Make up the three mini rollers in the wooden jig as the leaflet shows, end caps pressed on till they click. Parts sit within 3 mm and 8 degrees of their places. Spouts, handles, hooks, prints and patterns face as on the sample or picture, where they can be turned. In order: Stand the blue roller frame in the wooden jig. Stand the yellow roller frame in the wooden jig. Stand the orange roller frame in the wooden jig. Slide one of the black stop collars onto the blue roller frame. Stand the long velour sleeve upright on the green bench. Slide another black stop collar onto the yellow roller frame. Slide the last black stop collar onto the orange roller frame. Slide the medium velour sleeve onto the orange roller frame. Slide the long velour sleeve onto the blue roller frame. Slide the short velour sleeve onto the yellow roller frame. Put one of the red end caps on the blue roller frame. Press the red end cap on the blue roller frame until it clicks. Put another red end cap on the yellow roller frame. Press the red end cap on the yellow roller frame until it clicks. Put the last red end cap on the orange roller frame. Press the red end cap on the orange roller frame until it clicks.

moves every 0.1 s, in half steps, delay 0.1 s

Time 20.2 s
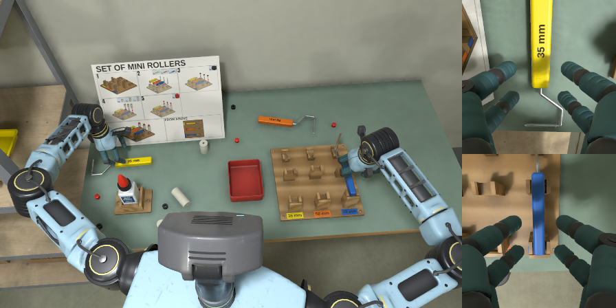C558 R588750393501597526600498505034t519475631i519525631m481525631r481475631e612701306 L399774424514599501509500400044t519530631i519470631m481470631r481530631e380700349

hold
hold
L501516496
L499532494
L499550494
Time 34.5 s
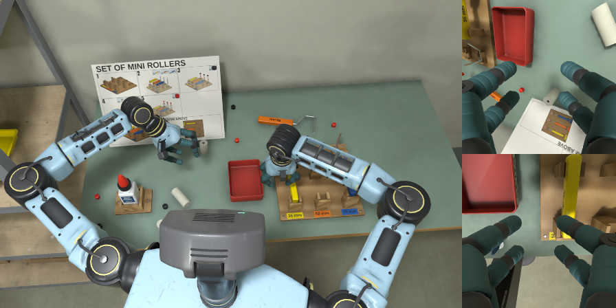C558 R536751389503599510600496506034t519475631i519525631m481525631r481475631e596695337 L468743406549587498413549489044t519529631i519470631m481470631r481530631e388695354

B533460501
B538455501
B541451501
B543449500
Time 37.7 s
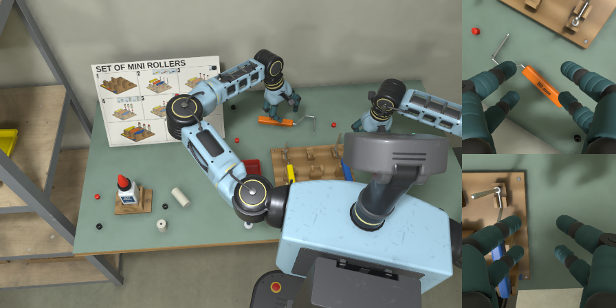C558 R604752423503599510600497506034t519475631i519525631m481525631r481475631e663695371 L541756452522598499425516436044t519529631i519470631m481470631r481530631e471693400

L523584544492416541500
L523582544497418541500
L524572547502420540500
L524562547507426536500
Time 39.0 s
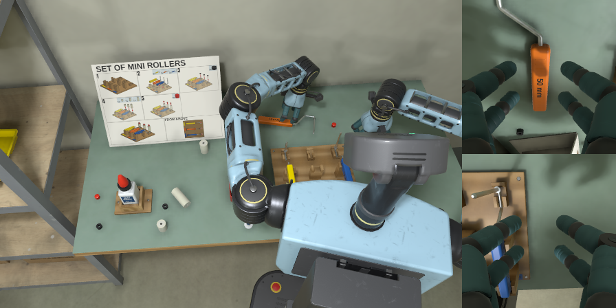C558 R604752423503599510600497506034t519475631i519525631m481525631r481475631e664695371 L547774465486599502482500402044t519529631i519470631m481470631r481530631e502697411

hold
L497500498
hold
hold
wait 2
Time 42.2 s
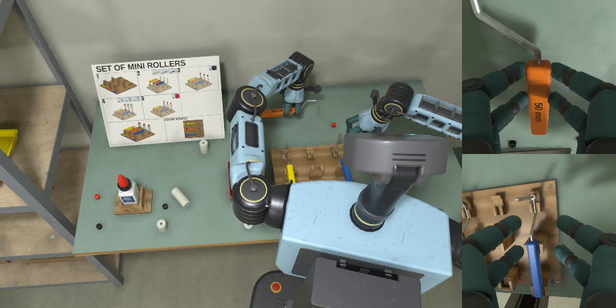C558 R591745422474593525595529493034t519475631i519525631m481525631r481475631e670698366 L550773472501600495509495401019t518517629i519482630m481482630r481517629e508702412

R411450489519530577500 L535398480470418458500e469474496
R423456490514524569500 L533396457466418461500e441466495
R439466491510518554500 L531402439460420462500
R459476492506510538500 L532420423454422465500
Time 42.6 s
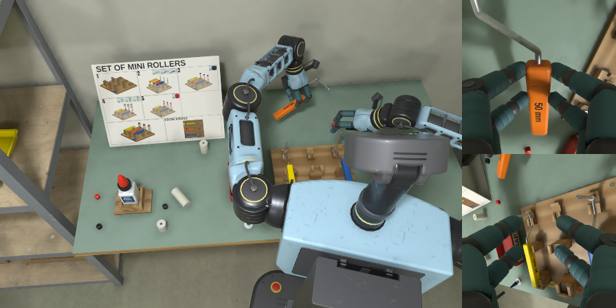C558 R577737421444573539574566483034t519475631i519525631m481525631r481475631e674704362 L557755466532593484552468421019t518517629i519482630m481482630r481517629e500697411

R477488495 L532436408446424466500
L530454397442430469500
R497498498 L529470392439434472500
Re500502500 L524484398444446475500e424516469
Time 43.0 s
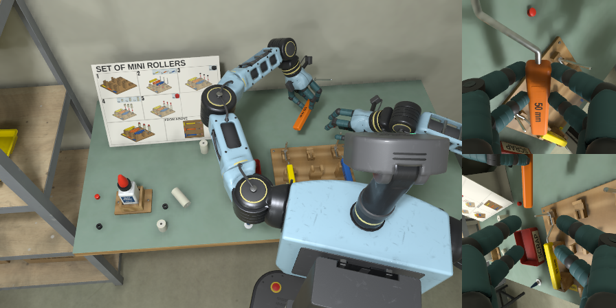C558 R575736421440569540569570483034t519475631i519525631m481525631r481475631e674706361 L562748453553581475568442455019t518517629i519482630m481482630r481517629e484697407

L517492416454458482500
L511498440467474488500
L507500464
hold
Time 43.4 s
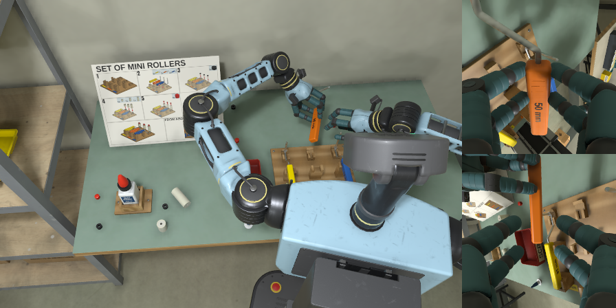C558 R575736421440569541569570483034t519475631i519525631m481525631r481475631e674706361 L565747442565570471569429482019t518517629i519482630m481482630r481517629e476699403

hold
L501500496498500499500
hold
hold
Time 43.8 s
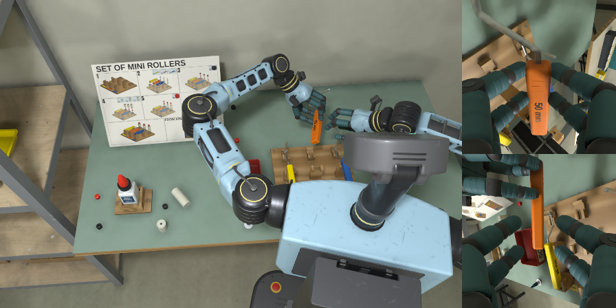C558 R575736421440569541569570483034t519475631i519525631m481525631r481475631e674706361 L565747441565570470568429483019t518517629i519482630m481482630r481517629e476699403

R487514506
R472530517
R459546526
R454552530
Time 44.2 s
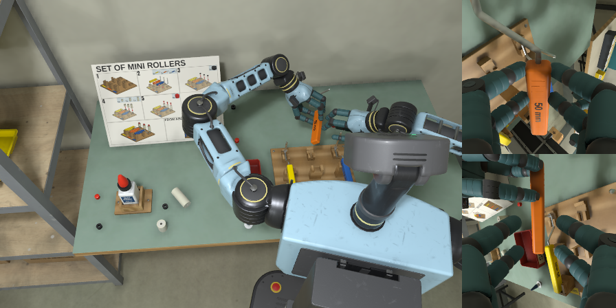C558 R572740424440569540569570483034t519475631i519525631m481525631r481475631e671708364 L565747441565570470568429483019t518517629i519482630m481482630r481517629e476699403

R459548526 L499498497
R466538518
R479524510
Lt500468481i500548460m500547460
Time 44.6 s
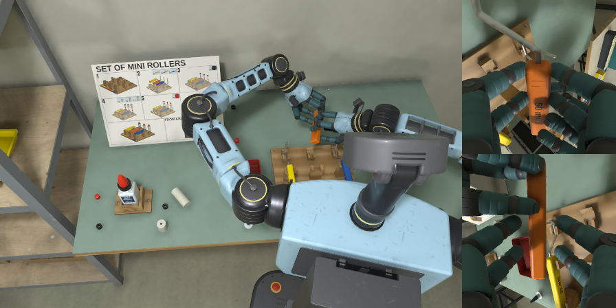C558 R566747428440569540569570483034t519475631i519525631m481525631r481475631e666711368 L565747441565570470568429483019t518517629i519482630m481482630r481517629e476699403

hold
hold
hold
Rt500512500i500489500m500489500r500511500
hold
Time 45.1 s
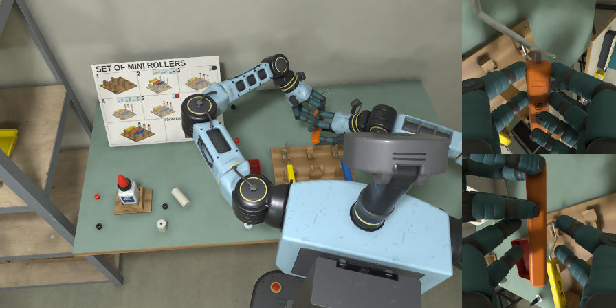C558 R565747428440569540569570483025t519480631i519521631m481522631r481479631e665712369 L565747441565570470568429483019t519517629i519482630m481482630r481517629e476699403

Rt500511500i500489500m500489500r500511500
Rt500500499i500495500m500495500r500504500
Rt500503499i500499500m500499500r500501500
Rt500515494i500482492m500482492r500518492
Rt500526487i500467480m500467480r500534480
Rt500533480i500458468m500457468r500543468
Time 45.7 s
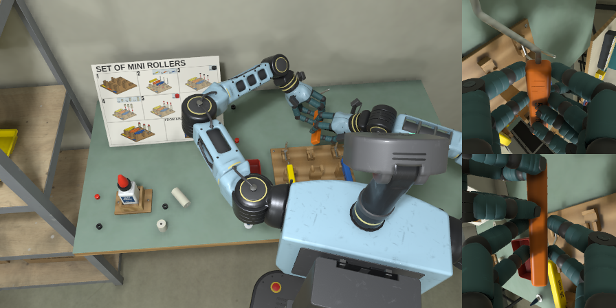C558 R565747428440569540569570483012t519486630i519514630m481515630r481486630e665712369 L565747441565570470568429483019t519517629i519482630m481482630r481517629e476699403

Rt500531481i500460470m500459470r500540470
Rt500530482r500539471
hold
Ri500460470r500540471
Ri500459469m500459469r500540470
hold
Lt500475487i499540473m499540473r499462475
Lt500491497i500516494m500516494r500485494
Lt500501500i500499500m500499500r500501500
Lt500503500i500497500m500497500r500503500
Lt500504500i500495500m500495500r500504500
Lt500510501i500490500m500490500r500510500
Lt500511501m500490500r500510500
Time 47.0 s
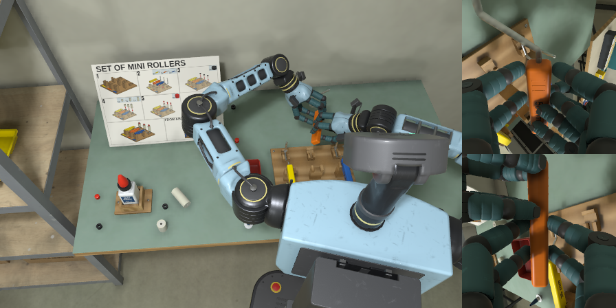C558 R565747428440569540569570483012t519486630i519514630m481514630r481486630e665712369 L565747441565570470568429483030t519522630i519476630m481477630r481523630e476699403

Lt500508502m500493501r500507501
Lt500503501
Li500499501
L498496499
L488484504
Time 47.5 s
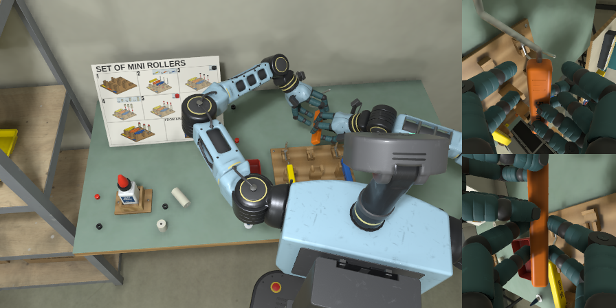C558 R565747428440569540569570483012t519486630i519514630m481514630r481486630e665712369 L565747441565570470568429483044t519530631i519470631m481470631r481530631e476699403

L475470510
L461446515
R502500494 L455424518
R500504481499496490500e497486505 L461404515
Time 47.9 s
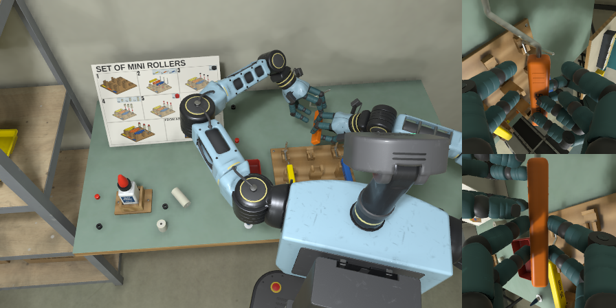C558 R565747428440569540569570483012t519486630i519514630m481514630r481486630e665712369 L560740444565570470568429483044t519530631i519470631m481470631r481530631e474697402

R500510460501492477500 L475396510
R499518432502488458500 L486408503
R501524407500482442500 L496428499
R500532387499478430500 L499456497
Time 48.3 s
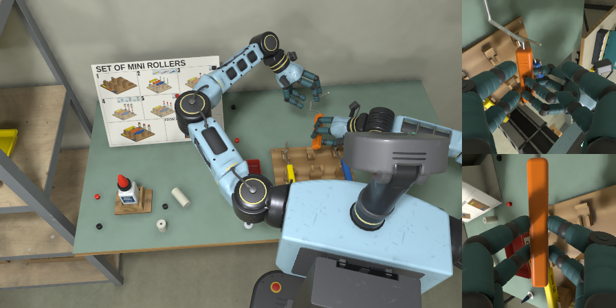C558 R565749421449577538579560487012t519486630i519514630m481515630r481486630e663707371 L556726445565570470568429483044t519530631i519470631m481470631r481530631e473692401

R501536379496474423500
R503536380493474423500
R504532390491474430500i500459468m500458468r500540469
R504526411490478443500
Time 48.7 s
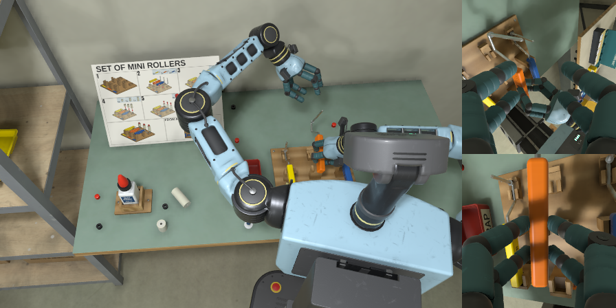C558 R566756403479592531597523498012t519486630i519514630m481514630r481486630e652700378 L556722445565570470568429483044t519530631i519470631m481470631r481530631e474691401

R504518433492484458500
R503510459495492475500
R503504478496496488500
hold
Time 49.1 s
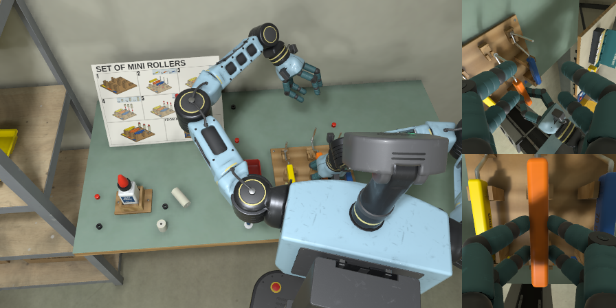C558 R566759392498596527600501506012t519486630i519514630m481514630r481486630e643697381 L556722445565570470568429483044t519530631i519470631m481470631r481530631e474691401

R501500496
hold
hold
hold
hold
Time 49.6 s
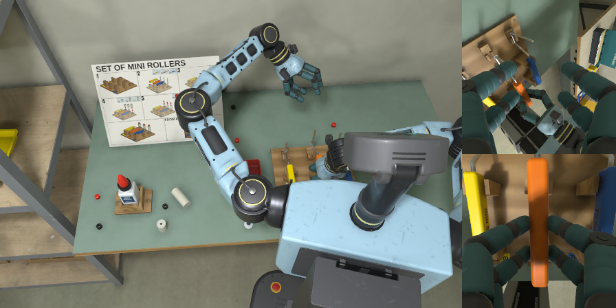C558 R566759392498597526600500506012t519486630i519514630m481514630r481486630e643697381 L556722445565570470568429483044t519530631i519470631m481470631r481530631e474691401

L503498495
hold
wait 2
R501518498
R502536501502502501500
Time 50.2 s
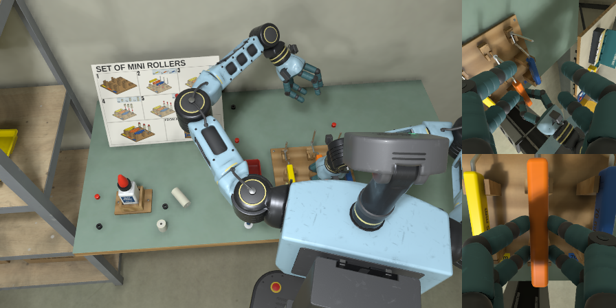C558 R566759392498597526600500506012t519486630i519514630m481514630r481486630e643698381 L556722445565570470568429483044t519530631i519470631m481470631r481530631e473691401

R502550501
R502552501e494518501
R501544498
R502534497
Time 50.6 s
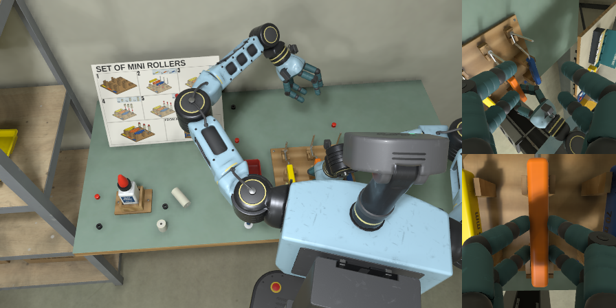C558 R566768393498596526600500506012t519486630i519514630m481514630r481486630e642701381 L556722445565570470568429483044t519530631i519470631m481470631r481530631e474692401

R502520497
R502508497499500502500
R501502498
hold
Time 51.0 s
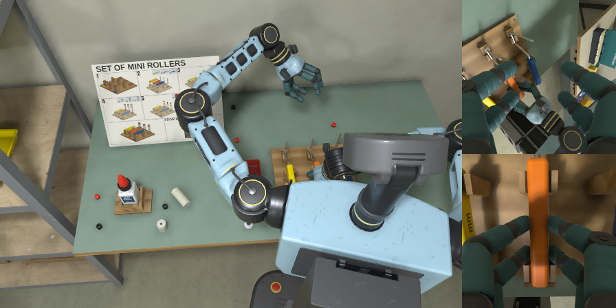C558 R566770392498597526600501506012t519486630i519514630m481514630r481486630e642702381 L556722445565570470568429483044t519530631i519470631m481470631r481530631e474692401

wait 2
Rt500516493i500475487m500475487r500524488
Rt500499500i500499500m500501500r500501500
R502498497t500498500i500502500m500502500r500498500
Rt500496500i500504500m500504500r500496500
Rt500492500i500508500m500508500r500492500
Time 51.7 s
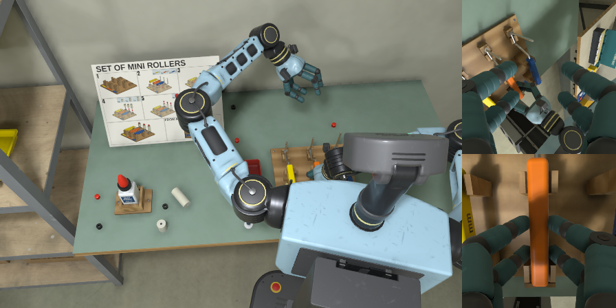C558 R566770392498597526600501505017t519483631i519516631m481517631r481484631e642702381 L556722445565570470568429483044t519530631i519470631m481470631r481530631e474692401

Rt500491500i500510500m500509500r500490500
Rt500494500i500507500m500506500r500493500
hold
R501498498r500499500
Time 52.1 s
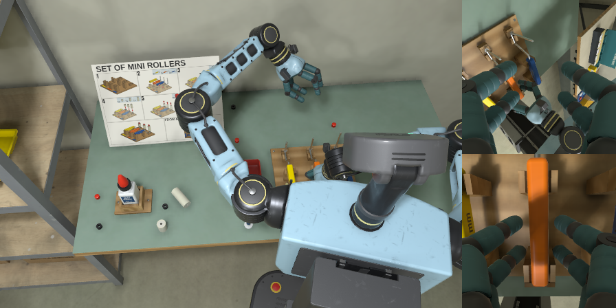C558 R566770392498597526600501506034t519475631i519525631m481525631r481475631e642702381 L556722445565570470568429483044t519530631i519470631m481470631r481530631e474692401

hold
R501490498
R501474498
R502454497
R501434496
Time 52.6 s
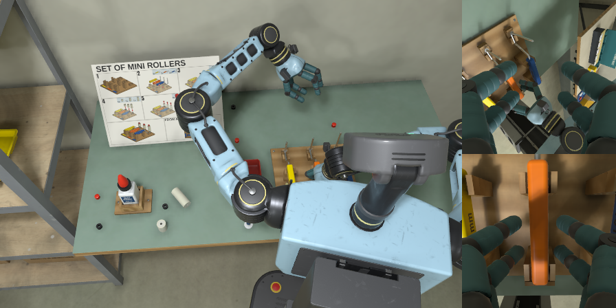C558 R566768393498597526600501505034t519475631i519525631m481525631r481475631e643700381 L556722445565570470568429483044t519530631i519470631m481470631r481530631e474692401

R501430496
R501436498
R501454498
hold
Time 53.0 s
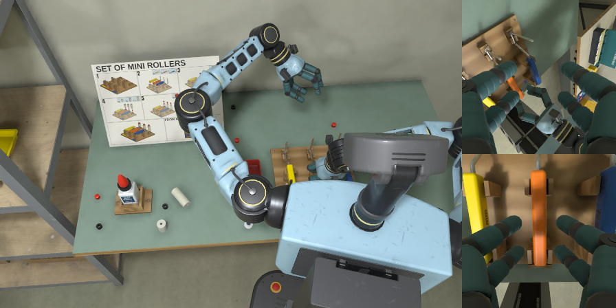C558 R566757392498597526600501506034t519475631i519525631m481525631r481475631e643696381 L556722445565570470568429483044t519530631i519470631m481470631r481530631e474692401

hold
R501496498
hold
hold
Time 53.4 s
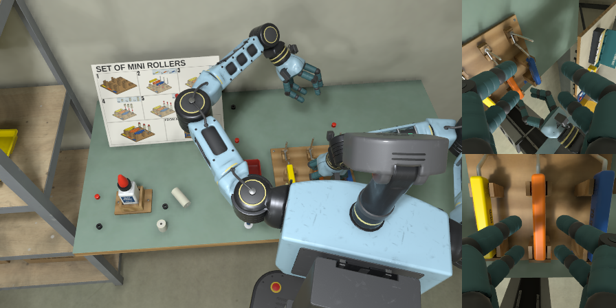C558 R566755393498597526600501506034t519475631i519525631m481525631r481475631e644695381 L556722445565570470568429483044t519530631i519470631m481470631r481530631e474692401

Rt500498501i500502501m500502501r500498501
Rt500488503i500512503m500512503r500488503
Rt500473503i500526503m500527503r500473503
Rt500465500i500535500m500536500r500464500
Rt500470498i500531498m500532498r500468498
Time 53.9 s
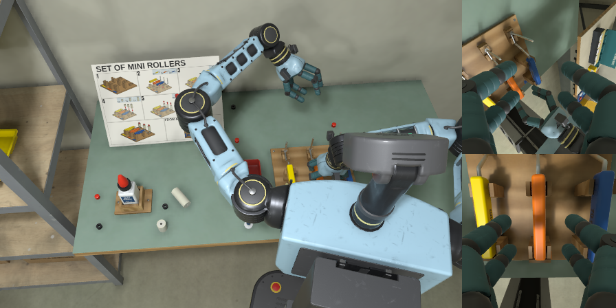C558 R566755393498597526600501506077t519452634i519545634m481546634r481454634e643695381 L556722445565570470568429483044t519530631i519470631m481470631r481530631e474692401

Rt500482497
hold
Ri500504499
hold
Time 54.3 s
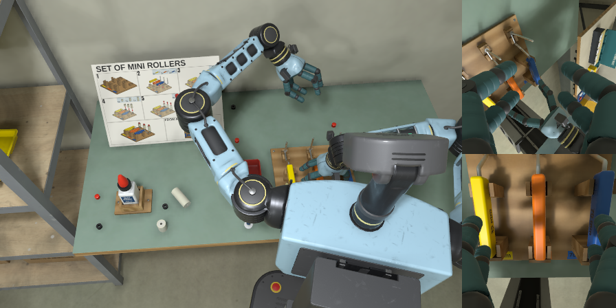C558 R566755393498597526600501506112t519434631i519565632m481566632r481434632e643695381 L556722445565570470568429483044t519530631i519470631m481470631r481530631e474692401

B501502503
B504508512
B508516526
B511524540
B514532552
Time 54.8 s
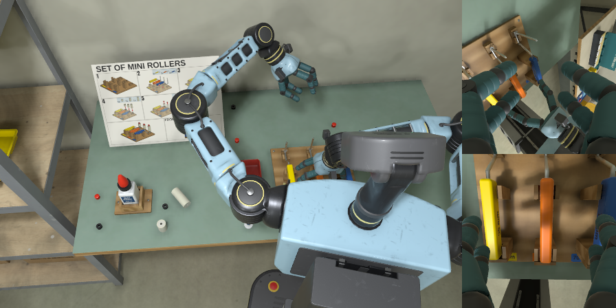C558 R557755396496597526599501512112t519434631i519565632m481566632r481434632e633695390 L543722448567570475570429488044t519530631i519470631m481470631r481530631e463692399

B517538562
B518543569
R498498496 B519546574
B520548576
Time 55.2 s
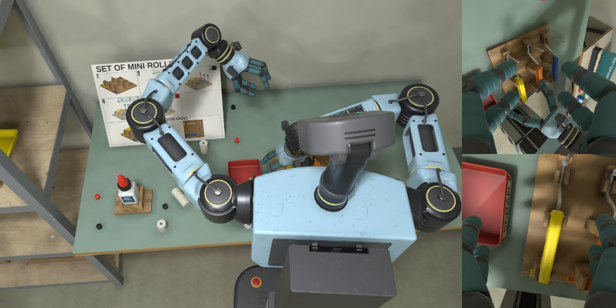C558 R524755405491597524595501532112t519434631i519565632m481566632r481434631e601695414 L500722453571570488570429502044t519530631i519470631m481470631r481530631e431692389

B520547576
B519545573
B517541567
B515536558
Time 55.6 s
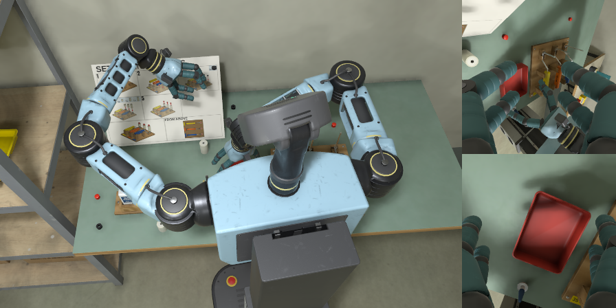C558 R487755406486597522586501551112t519434631i519565632m481566632r481434631e561695431 L453722448572569504568429517044t519530631i519470631m481470631r481530631e401692370

B513530547
B510522536
L507498500 B506513522
B503505509
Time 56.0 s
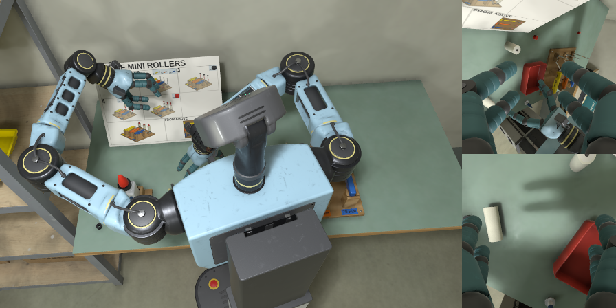C558 R469755403484597520580500560112t519434631i519565632m481566632r481434631e539695437 L431722441571569511566429524044t519530631i519470631m481470631r481530631e387692358

hold
hold
hold
hold
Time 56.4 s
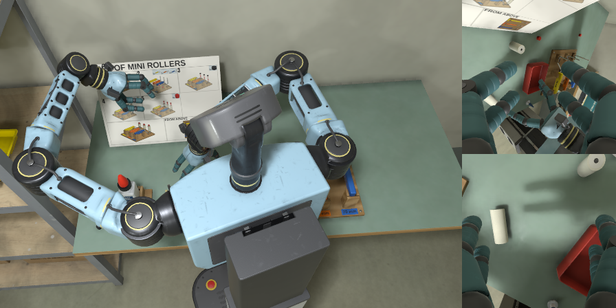C558 R469755403483597520579501561112t519434631i519565632m481566632r481434631e538695437 L431722441571570512566429524044t519530631i519470631m481470631r481530631e386692358

hold
hold
hold
R506498502t500501500i500499500m500499500r500501500
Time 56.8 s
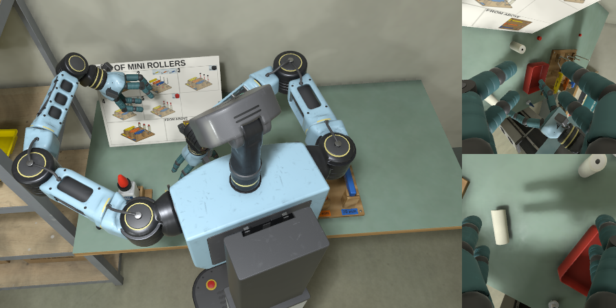C558 R468755403484597520579501561112t519434631i519565632m481566632r481434631e538695437 L430722441571570512566429524044t519530631i519470631m481470631r481530631e386692358

R519500515500498500500t500512500i500489500m500488500r500512500
R535500535499494497500
R561500564499490494500t500511499i500490499m500490499r500510499
R583500588499486494500t500510499i500491499m500491499r500509499
